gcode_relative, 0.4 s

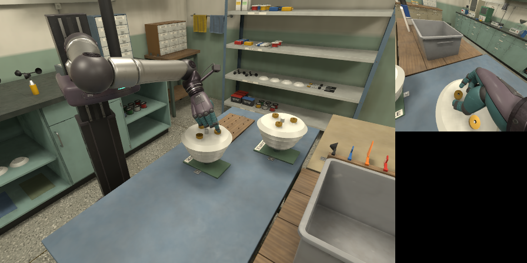R 485 306 178, 27 34 -90, 83 -55 4, 21, tips 16 21 124, 15 71 125, 6 44 73, -10 40 64, -22 40 58. Base. Camera 1017 -152 577, -70 49 -51, 59 81 -3

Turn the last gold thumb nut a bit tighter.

G91 G1 X0.0 Y0.5 Z2.9 A0.0 B0.0 C0.0 S19.4
M100 (ring) 0.2 -0.1 1.1
M100 (little) 0.9 -1.0 0.7
